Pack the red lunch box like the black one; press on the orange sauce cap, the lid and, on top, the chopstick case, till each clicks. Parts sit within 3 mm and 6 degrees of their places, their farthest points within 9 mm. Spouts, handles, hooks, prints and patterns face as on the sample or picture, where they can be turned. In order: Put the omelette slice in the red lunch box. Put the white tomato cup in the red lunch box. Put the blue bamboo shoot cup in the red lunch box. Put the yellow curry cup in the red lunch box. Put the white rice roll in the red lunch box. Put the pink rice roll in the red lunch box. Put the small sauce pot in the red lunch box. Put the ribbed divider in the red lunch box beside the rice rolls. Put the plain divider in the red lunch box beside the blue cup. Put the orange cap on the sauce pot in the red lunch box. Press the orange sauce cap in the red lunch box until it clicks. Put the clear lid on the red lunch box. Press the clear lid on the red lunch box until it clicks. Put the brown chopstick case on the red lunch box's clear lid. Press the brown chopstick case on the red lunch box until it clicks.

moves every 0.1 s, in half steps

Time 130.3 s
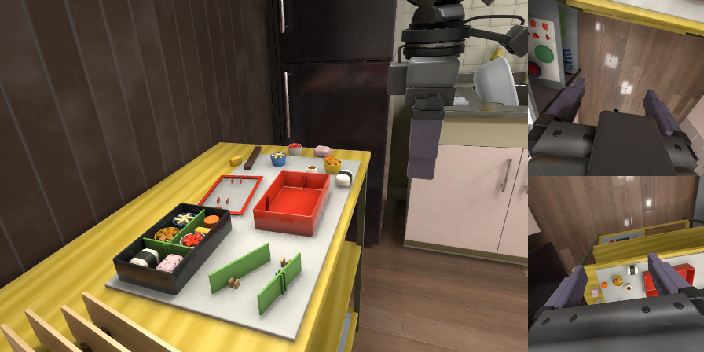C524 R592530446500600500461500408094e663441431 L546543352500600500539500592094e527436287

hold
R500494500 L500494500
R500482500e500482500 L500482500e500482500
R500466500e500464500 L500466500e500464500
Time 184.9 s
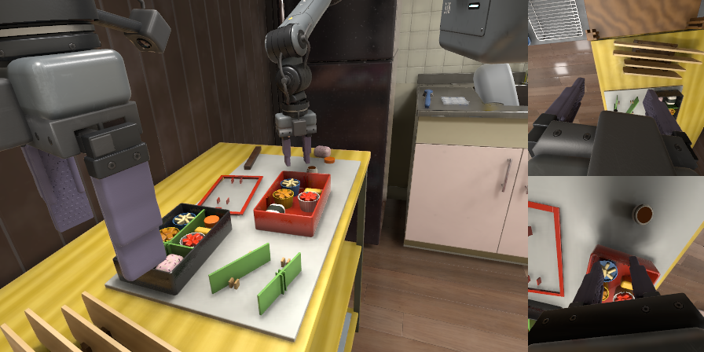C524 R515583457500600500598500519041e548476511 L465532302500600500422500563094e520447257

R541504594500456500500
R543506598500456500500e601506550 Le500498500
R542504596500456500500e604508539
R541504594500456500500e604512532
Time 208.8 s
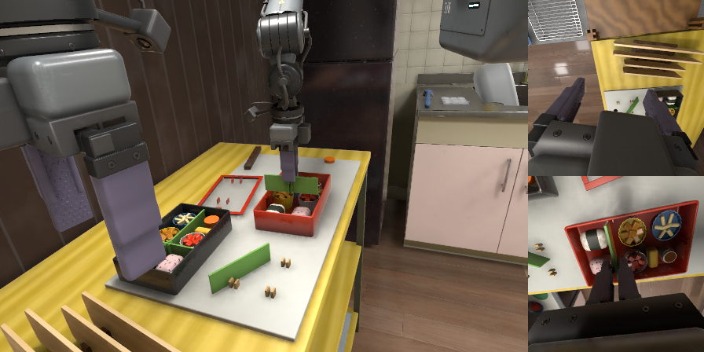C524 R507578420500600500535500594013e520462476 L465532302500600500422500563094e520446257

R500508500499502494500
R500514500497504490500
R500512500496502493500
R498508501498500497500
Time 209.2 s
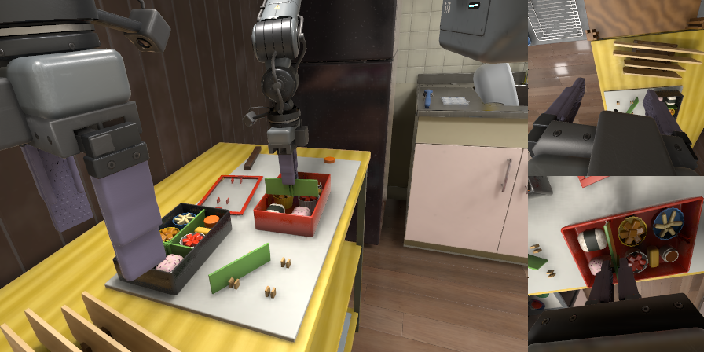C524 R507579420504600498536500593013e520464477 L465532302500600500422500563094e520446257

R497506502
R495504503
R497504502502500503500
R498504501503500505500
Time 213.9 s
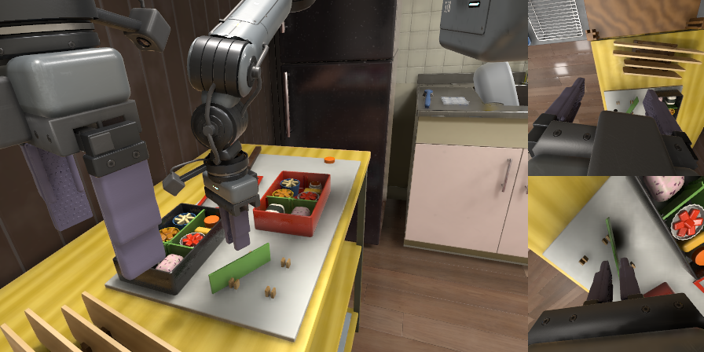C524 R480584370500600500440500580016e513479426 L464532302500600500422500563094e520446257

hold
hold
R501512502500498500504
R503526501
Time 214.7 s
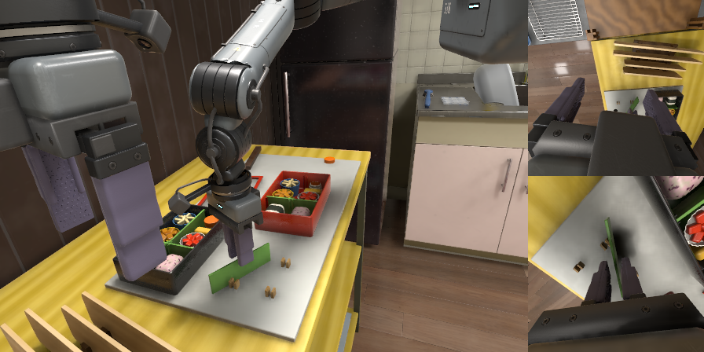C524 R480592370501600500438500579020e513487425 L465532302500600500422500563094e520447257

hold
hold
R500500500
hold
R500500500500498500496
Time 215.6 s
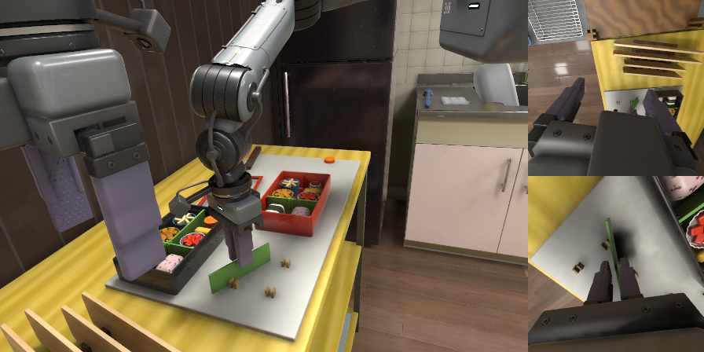C524 R480593370500600500438500578012e513487425 L465532302500600500422500563094e520447257

hold
R500500500500502500497
hold
R500500500500500500497
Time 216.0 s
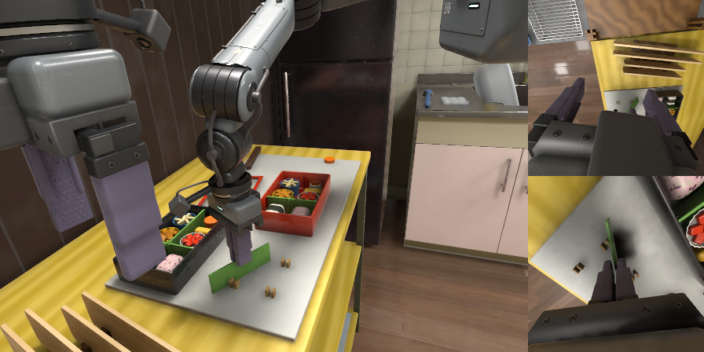C524 R480593370500600500438500579003e513487425 L465532302500600500422500563094e520447257

hold
hold
R500500500500500500497
hold
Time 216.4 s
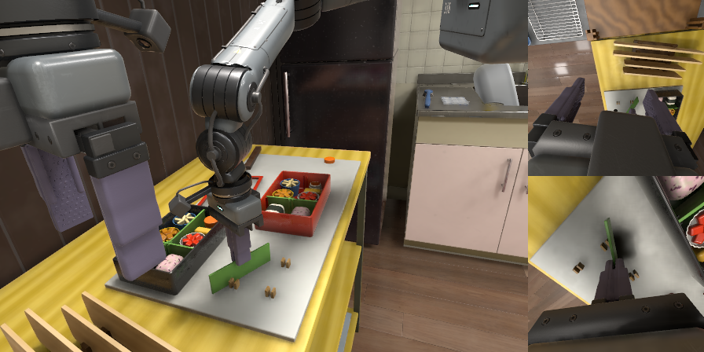C524 R480593370501600500438500579002e513487425 L465532302500600500422500563094e520447257

hold
R500482500500500500506
R500464500
R498450501
R501444502500500500500
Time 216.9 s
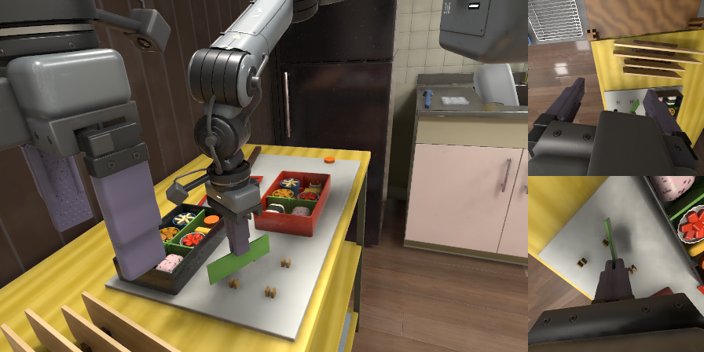C524 R480586370500600500438500579003e513483427 L465532302500600500422500563094e520447257

R506448510500498500500
R512456525500496500500
R526470552500490500500
R537482576500484500500
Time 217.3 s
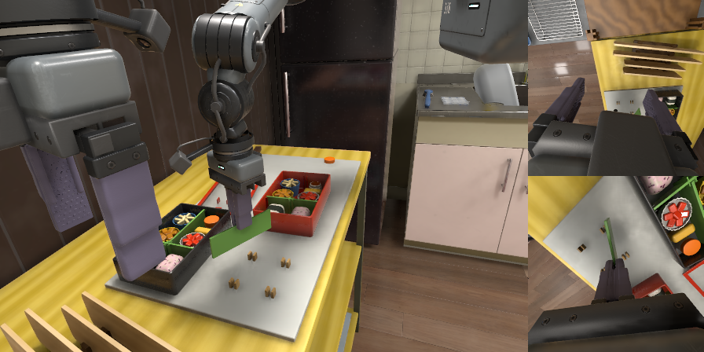C524 R483576376499600500435500576003e511475437 L465532301500600500422500563094e520447257

R544492588499482498500
R545500589499478498500
R546504591502476499500
R546504591502476499500
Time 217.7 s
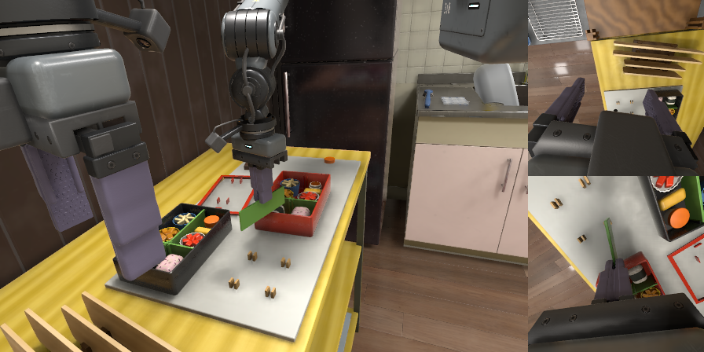C524 R493576396500600500424500565003e513472458 L465532302500600500422500563094e520447257

R545504589500474500500
R546506591500474500500e528480581
R546504591499476498500
R543504590501476497500
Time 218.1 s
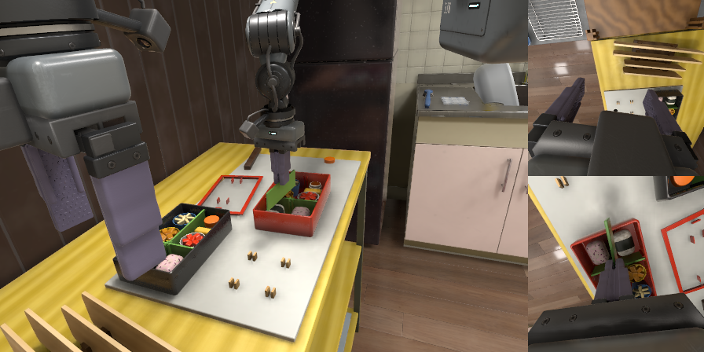C524 R503576416500600500413500549003e519468477 L465532302500600500422500563094e520447257

R542504584502480499500
R539504575500484500500
R530502559500488500500
R521502544500492500500
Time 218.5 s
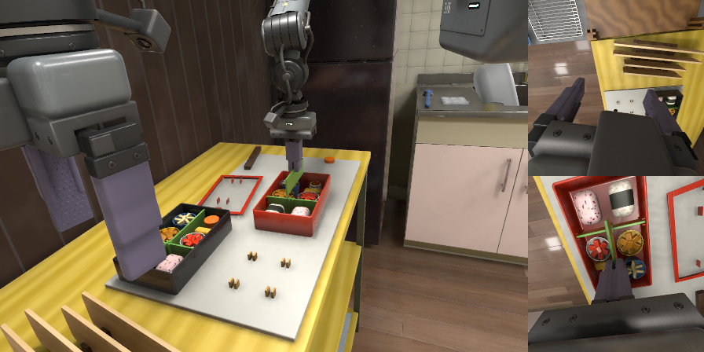C524 R511577432500600500407500537003e528466491 L465532302500600500422500563094e520447257

R512502528
R506500515502498499500
R502500503
hold
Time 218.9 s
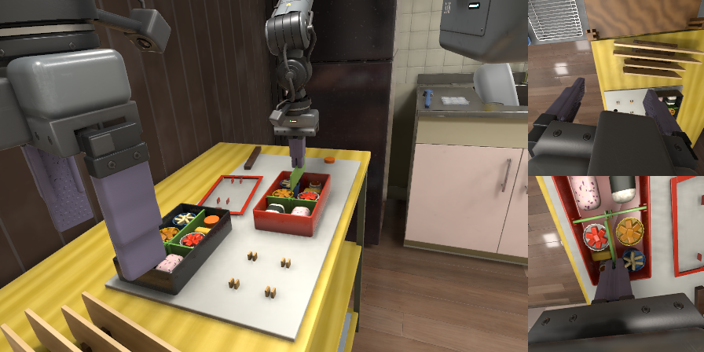C524 R513577436500600500406500535003e530466494 L465532302500600500422500563094e520446257

hold
hold
R500506500498500501500
R500512500497502502500
R501514502497502502500
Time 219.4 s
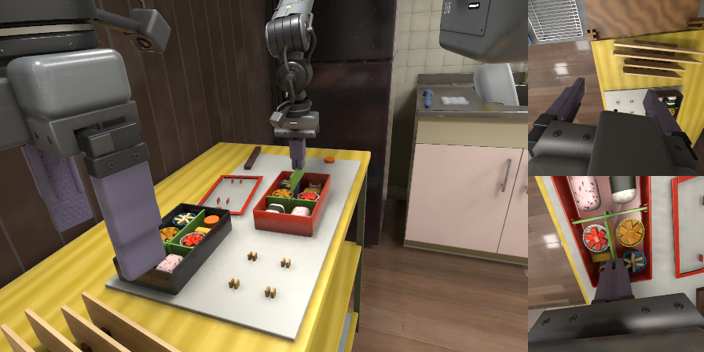C524 R513579436500600499406500535003e531467495 L465532302500600500422500563094e520446257

R501510502497500502500e509518511
R502508503e511522515
R502506503e509518511
R499506503502500499500
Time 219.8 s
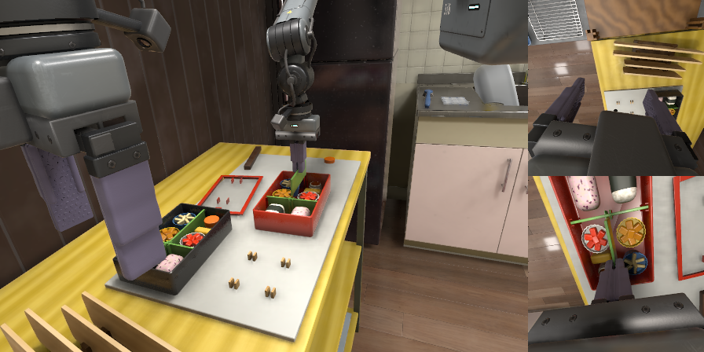C524 R513581437499600497406500535003e533471497 L465532302500600500422500563094e520447257

R501510502503500498500
R500518500503500498500 Le499492498
R500528500503500498500
R500536500
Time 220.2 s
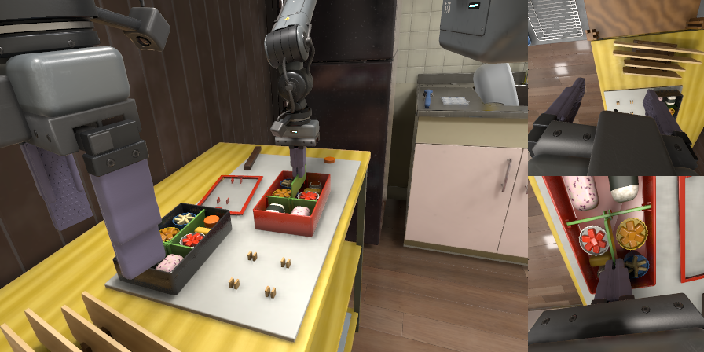C524 R513584437500600499406500535003e530473495 L465532302500600500422500563094e520446257

R502538499
R500530500
R500522500
hold
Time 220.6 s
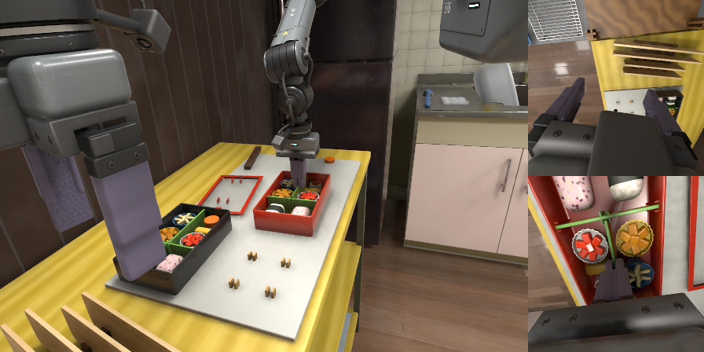C524 R513592436500600500406500535003e529478493 L465532302500600500422500563094e520447257

R500502500
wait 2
R500500500500500500510
R500500500500500500509
hold
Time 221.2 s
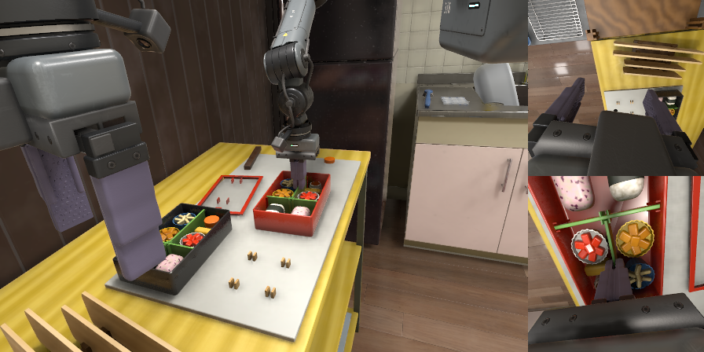C524 R513592436500600500406500535005e529478493 L465532302500600500422500563094e520447257

hold
hold
hold
hold
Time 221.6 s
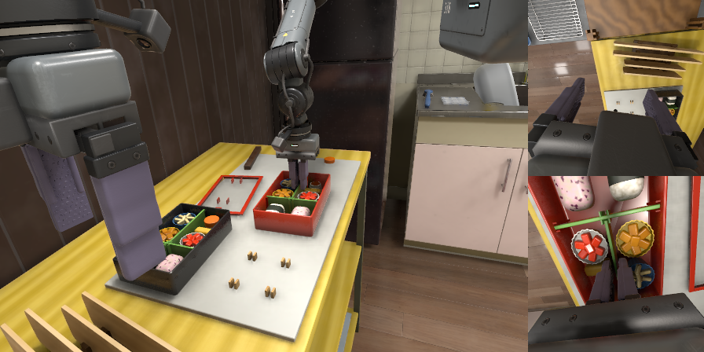C524 R513592436500600500406500535012e529478493 L465532302500600500422500563094e520447257

hold
R500488500
R500478500
R500474500
R500476500
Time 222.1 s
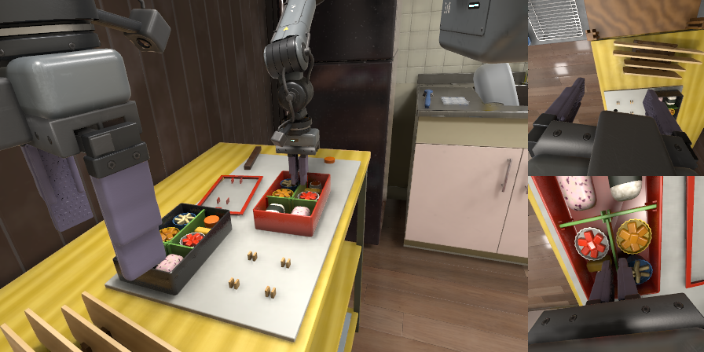C524 R513589436500600500406500535012e530475494 L465532302500600500422500563094e520447257

hold
R500496500
hold
hold
R507500517500500500532
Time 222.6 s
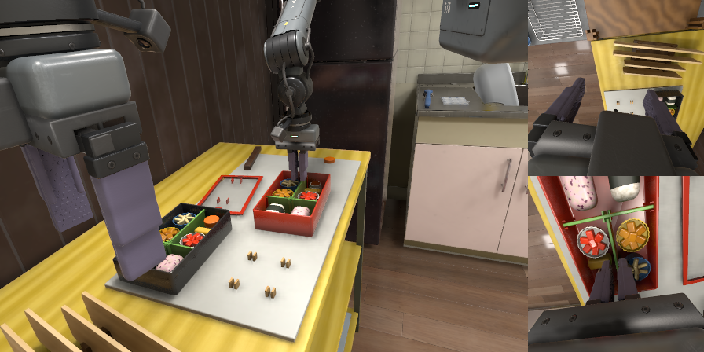C524 R513586436500600500406500535012e530474494 L465532302500600500422500563094e520447257

R518500538
R530500559e552508558
R537500576e574514572
R545500589e597516583
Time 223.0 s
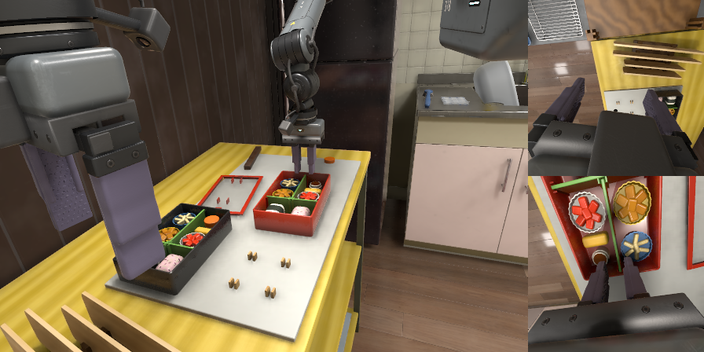C524 R519586448500600500406500535033e541475506 L464532302500600500422500563094e520446257

R547500597e612518578
R548500599e620516567
R548500599e625512557
R548500599e623504544
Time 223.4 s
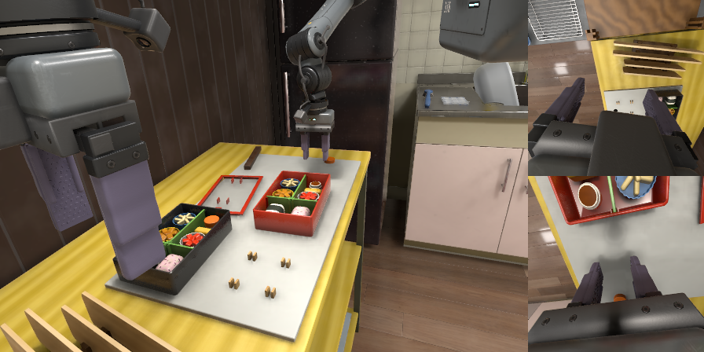C524 R529586470500600500406500535044e567479521 L465532302500600500422500563094e520446257

R548500599e619496533
R544500592e612502521
R541500583e598506510
R534500566
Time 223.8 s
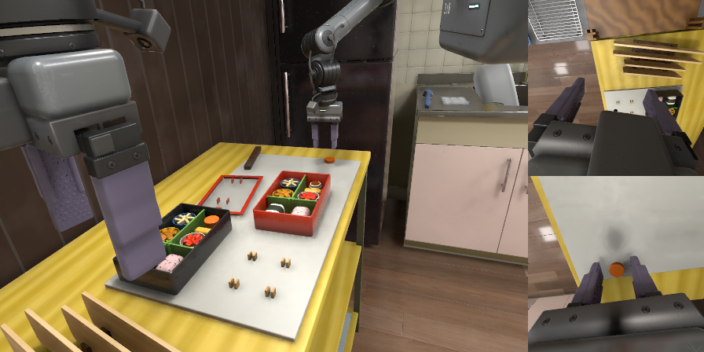C524 R539586490500600500406500535044e592479526 L465532302500600500422500563094e520447257

R524500549
R512500528
R505500513
R501500506
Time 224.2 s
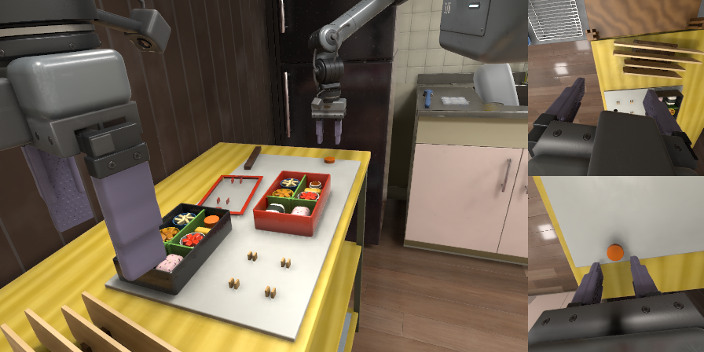C524 R543586498500600500406500535044e600479526 L465532302500600500422500563094e520447257

hold
hold
R499500498
hold
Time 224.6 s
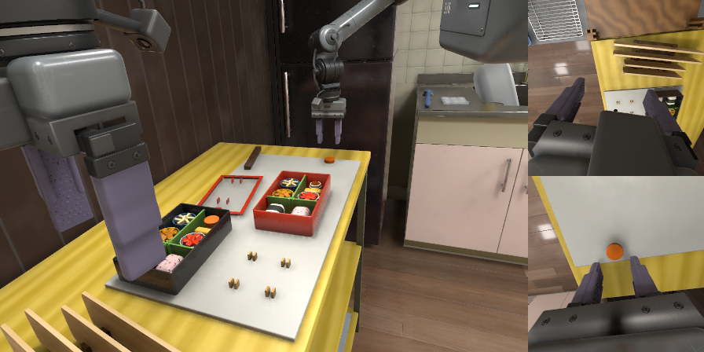C524 R543586498500600500406500535044e600479526 L465532302500600500422500563094e520447257

hold
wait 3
R501514497
R501528497
R502542496
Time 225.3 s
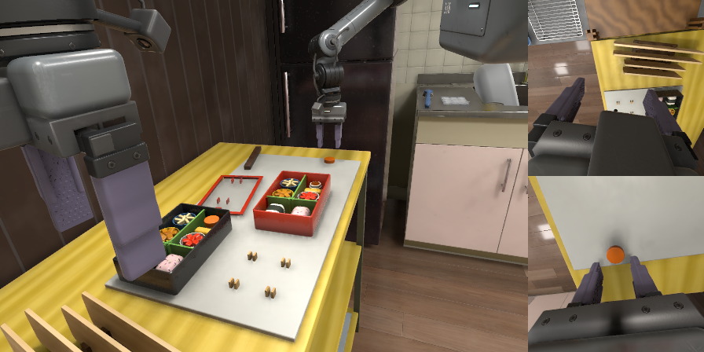C524 R543590497500600500406500535044e598480526 L465532302500600500422500563094e520447257

R502552499
R502550499
R502538499
R500524500
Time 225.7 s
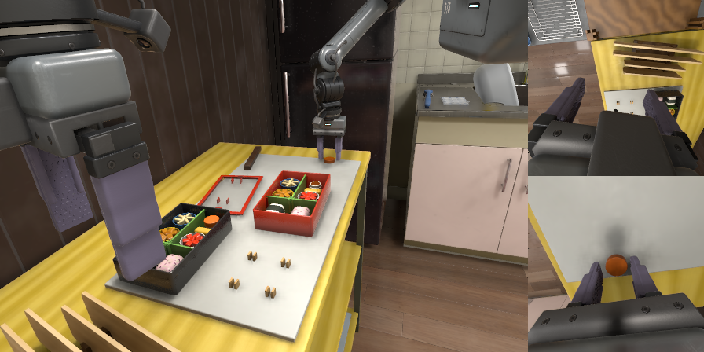C524 R543599497500600500406500535044e593482526 L465532302500600500422500563094e520447257

R500514500
R500508500
R500502500
hold
hold
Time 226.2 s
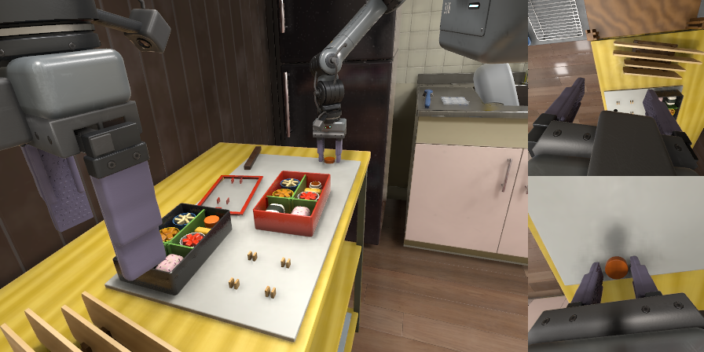C524 R543601497500600500406500535044e592483526 L465532302500600500422500563094e520447257

R500500500500498500497
hold
R500500500500500500500
hold
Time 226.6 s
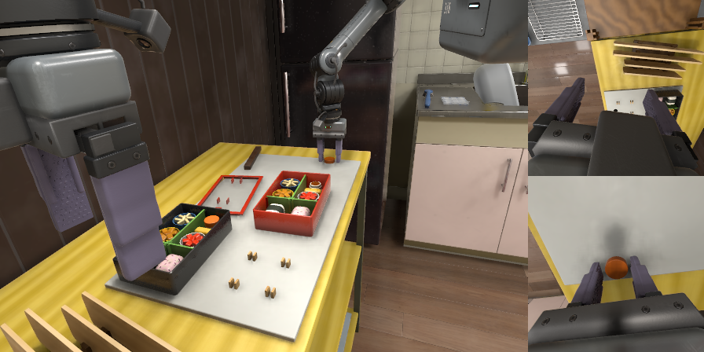C524 R543601497500600500406500535041e592483526 L465532302500600500422500563094e520447257

hold
R500500500500500500497
hold
R500500500500500500497
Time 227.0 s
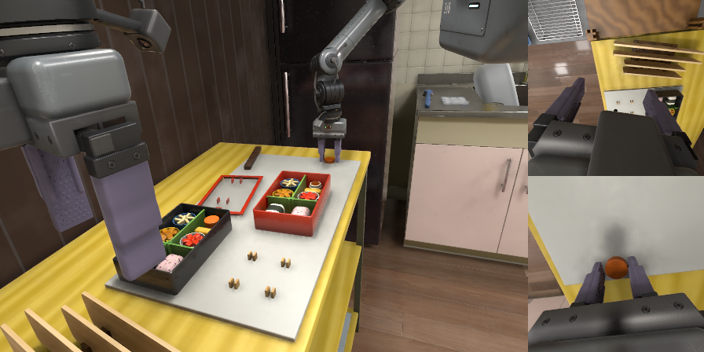C524 R543601497500600500406500535038e592483526 L465532302500600500422500563094e520447257

hold
R500500500500500500497
hold
R500500500500500500497
hold
hold
R500500500500500500497
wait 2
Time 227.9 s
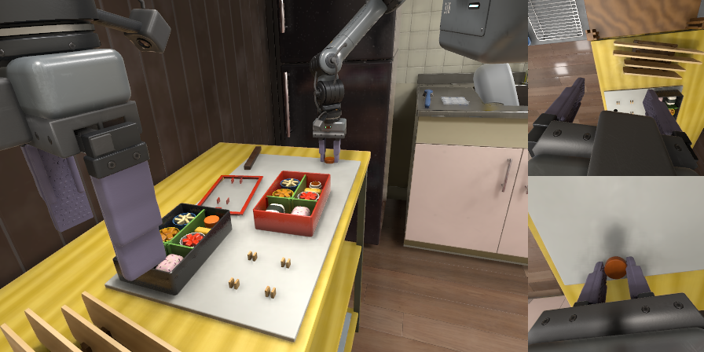C524 R543601497500600500406500535033e592483526 L465532302500600500422500563094e520447257

R500482500
R500464500
R498450501
R499444498
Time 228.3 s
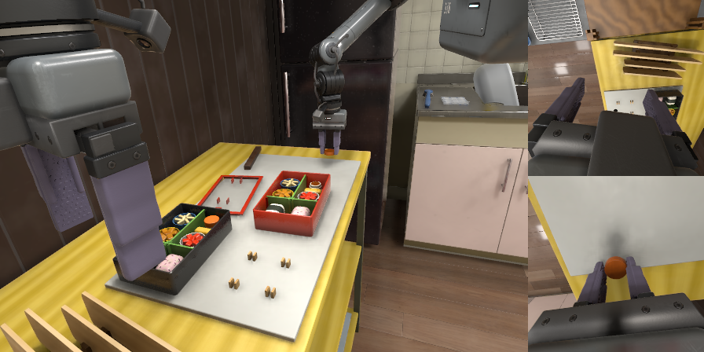C524 R543593497500600500406500535033e596481526 L465532302500600500422500563094e520447257

R499444494
R496448486
R487452461
R476460435e447488501
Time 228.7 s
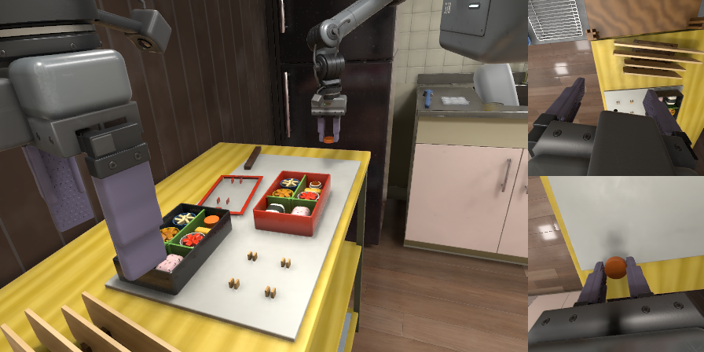C524 R541581491500600500406500535033e598479526 L465532302500600500422500563094e520447257

R468476417
R467492411
R468502405
R468504405
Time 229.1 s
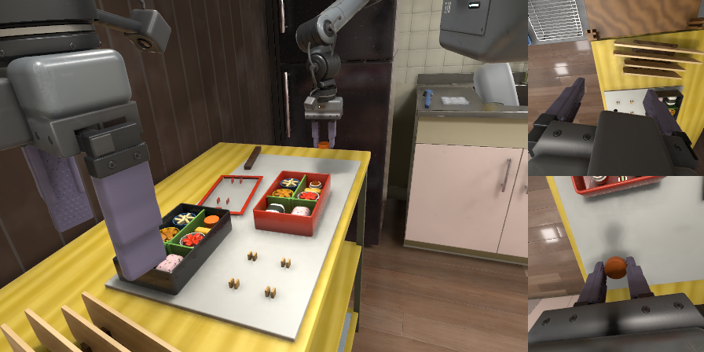C524 R534580471500600500406500535033e578479524 L465532302500600500422500563094e520446257

R466506406
R469506407e391508455
R470504413e400504452
R474504423
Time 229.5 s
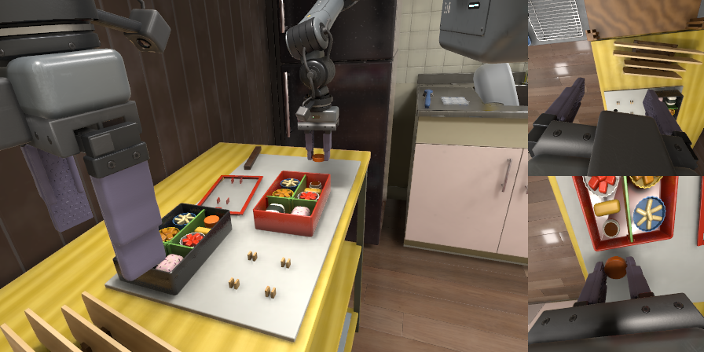C524 R527581451500600500406500535033e554480514 L465532302500600500422500563094e520446257

R478504439
R483502454
R489500474
R495502487
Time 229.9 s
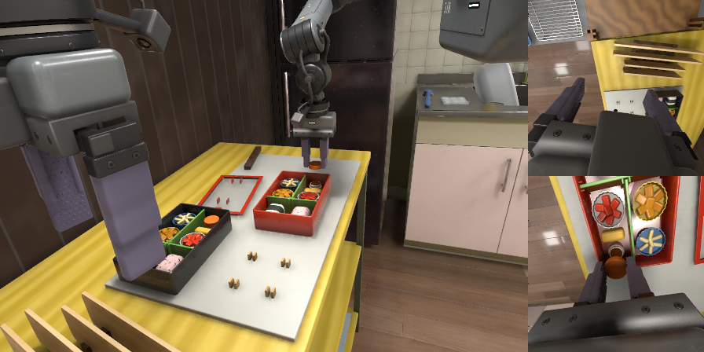C524 R524581443500600500406500535033e543482507 L465532302500600500422500563094e520446257

hold
R500500500
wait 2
R500512500
R500528500
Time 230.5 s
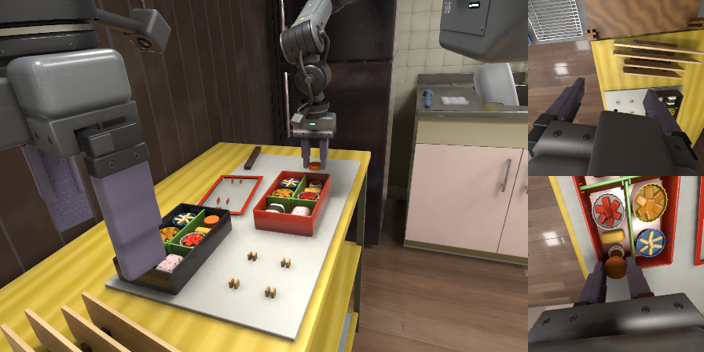C524 R524582443500600500406500535033e543483507 L465532302500600500422500563094e520446257

R500542500
R500548500
R500540500
R501528502
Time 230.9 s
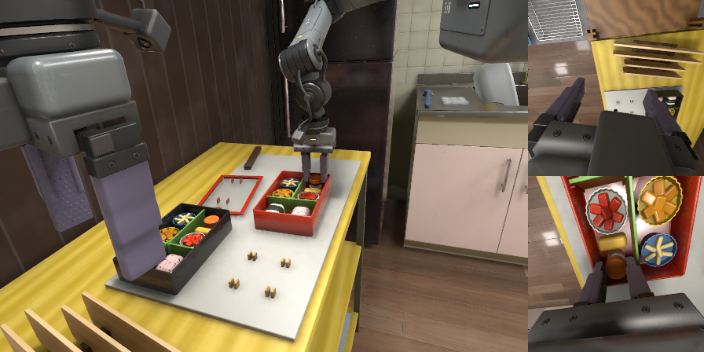C524 R524592442500600500406500535033e542489505 L465532302500600500422500563094e520446257

R501516502
R500508500
R499502498
hold
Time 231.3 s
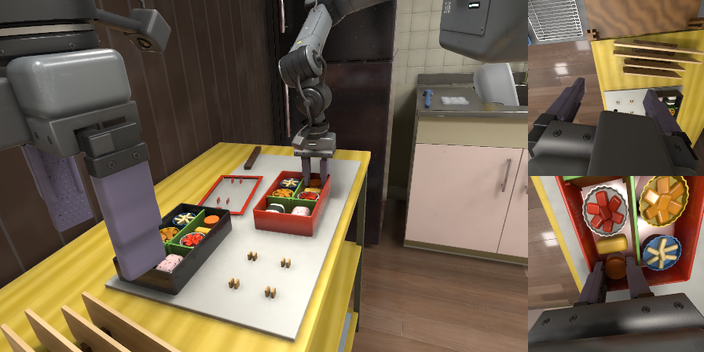C524 R524594443500600500406500535033e542490505 L465532302500600500422500563094e520446257

hold
R500500500500502500503
hold
hold
hold
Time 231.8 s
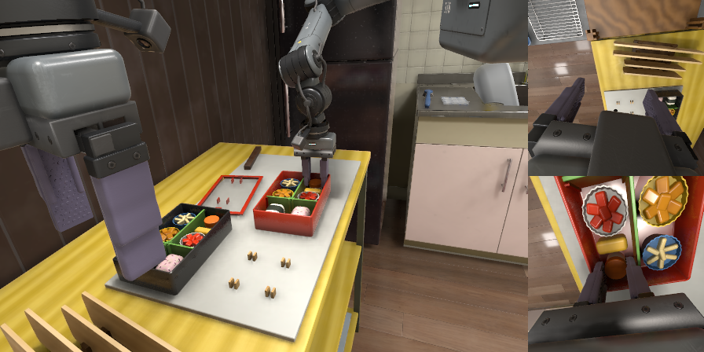C524 R524594443500600500407500536036e542490505 L465532302500600500422500563094e520446257

hold
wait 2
R500488500
R501478502
R501484502
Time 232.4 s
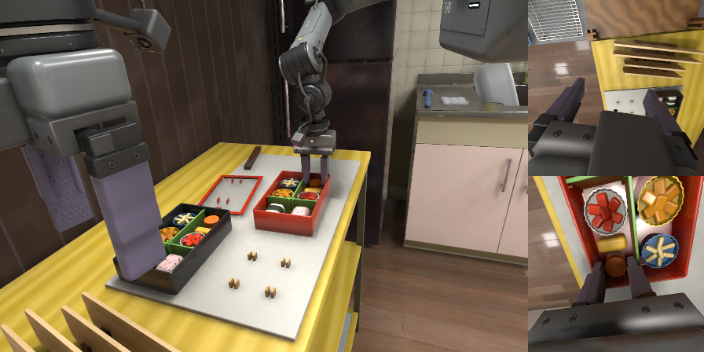C524 R524591443500600500407500536036e543489506 L465532302500600500422500563094e520446257

hold
hold
hold
R500500500500500500472
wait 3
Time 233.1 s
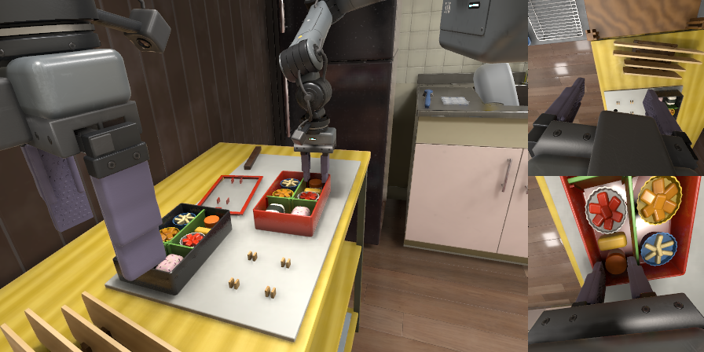C524 R524591443500600500407500536034e543488506 L465532302500600500422500563094e520446257

hold
hold
hold
hold
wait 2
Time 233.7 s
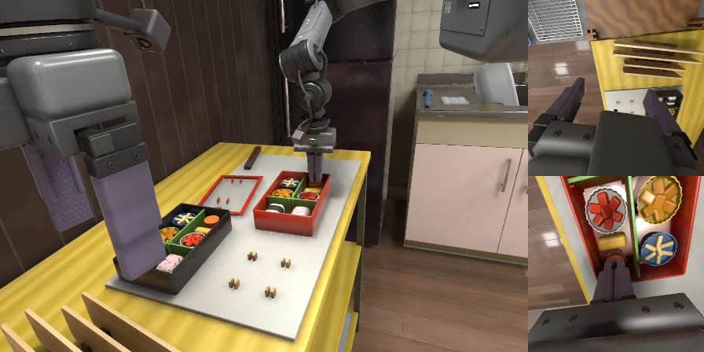C524 R524591443500600500407500536005e543488506 L465532302500600500422500563094e520446257

R500506500
R500510500
R500508500
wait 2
R500508500
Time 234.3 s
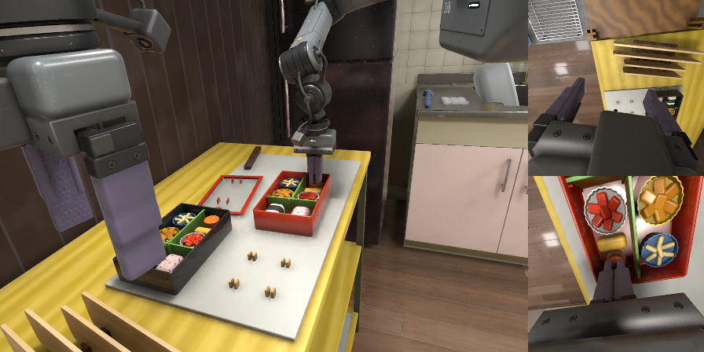C524 R524592443500600500407500536005e543489506 L465532302500600500422500563094e520446257

R500514500
R500518500
R500522500
hold
R503522501
hold
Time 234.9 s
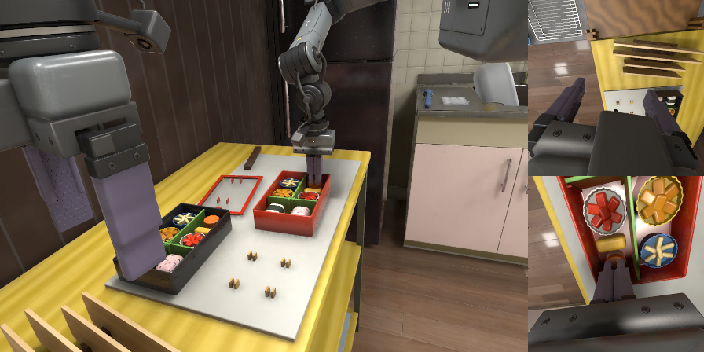C524 R524592443500600500406500535005e543489505 L464532302500600500422500563094e520446257

hold
R503526501
R503530501e497510495
R503532501
R502534499
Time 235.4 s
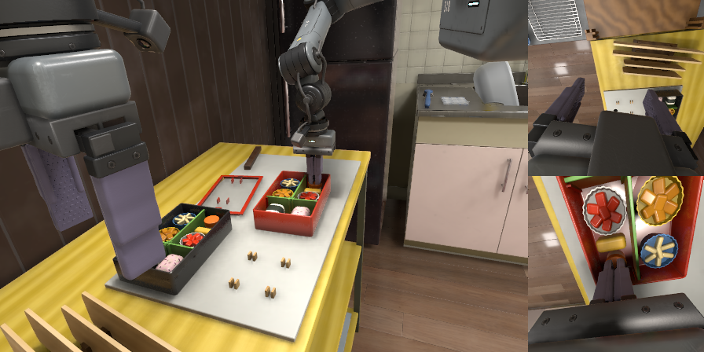C524 R524592443500600500406500535005e542489505 L464532302500600500422500563094e520446257

hold
hold
R503524501
R504510500
R503492501
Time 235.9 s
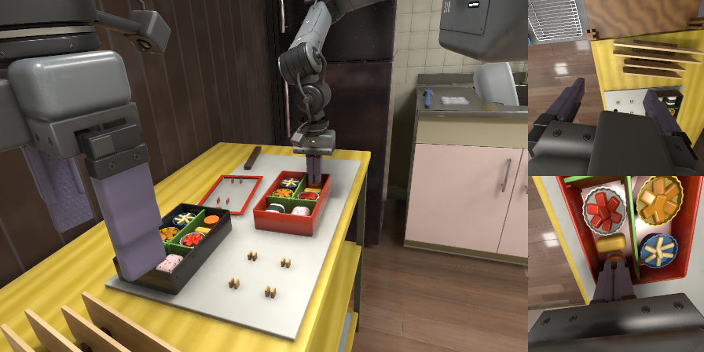C524 R524592443500600500406500535005e542489505 L464532302500600500422500563094e520446257

R502474499
R500466500
R500472500
R500486500
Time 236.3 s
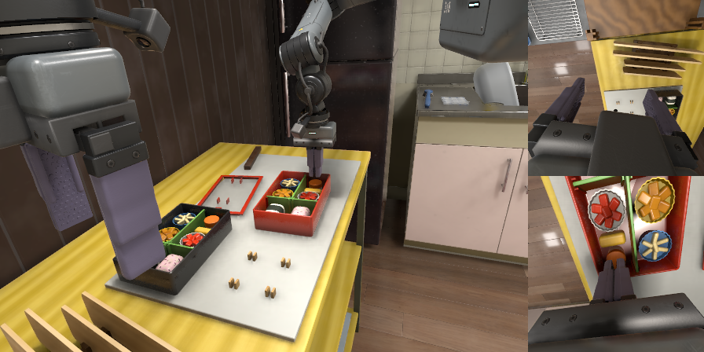C524 R524587443500600500407500536005e543486506 L465532302500600500422500563094e520446257

hold
hold
hold
R485500506500498500532
R467500515
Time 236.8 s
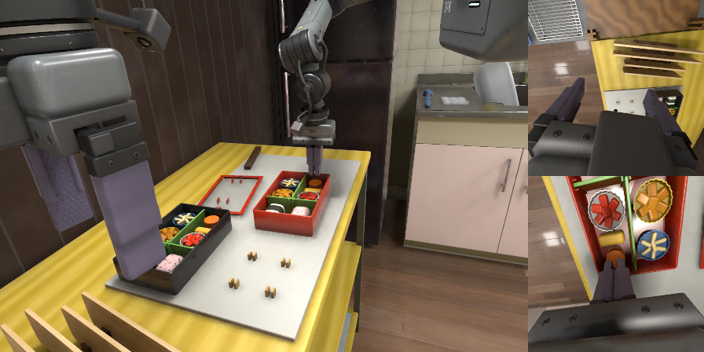C524 R523586443500600500406500535005e543485506 L465532302500600500422500563094e520446257

R449500523500498500500
R435500528500496500500
R422500534500494500500
R417500537500494500500e484484488
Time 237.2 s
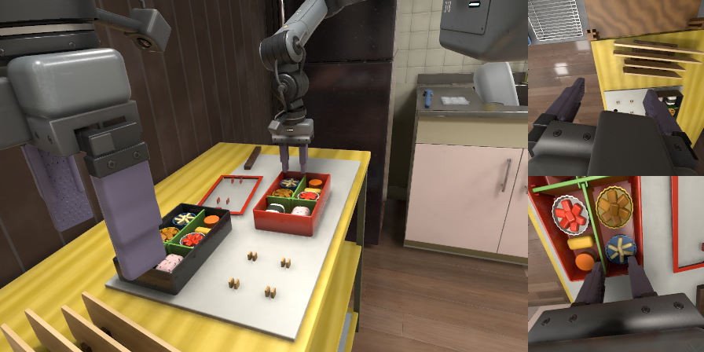C524 R509586449501600500405500532037e542483506 L465532302500600500422500563094e520446257

R414500539500494500500
R414500539501494502500
R414500539501494502500
R415500538500494500500
